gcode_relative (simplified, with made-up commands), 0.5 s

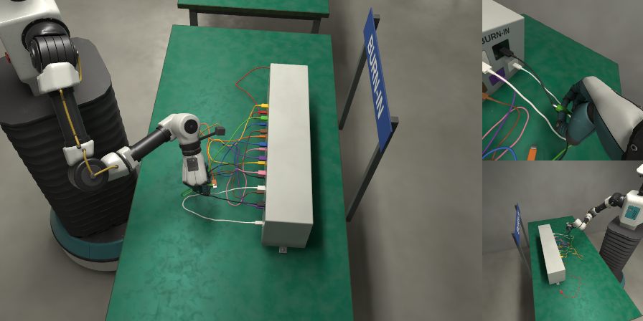R 298 -522 101, 24 -14 -96, -47 -88 1, 0, tips 17 36 105, 19 53 108, 7 45 62, -10 43 56, -22 42 51. Base. Camera -1 -1225 1344, 29 50 -82, 88 -47 3

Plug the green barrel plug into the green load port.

G91 G1 X-3.7 Y14.2 Z-8.0 A0.4 B-0.2 C1.8 S0.0
M100 (thumb) -2.2 -12.1 9.1
M100 (index) -3.0 9.0 11.1
M100 (middle) 0.0 0.9 -0.7
M100 (ring) 0.0 0.5 -0.4
M100 (little) -0.4 1.0 -1.0
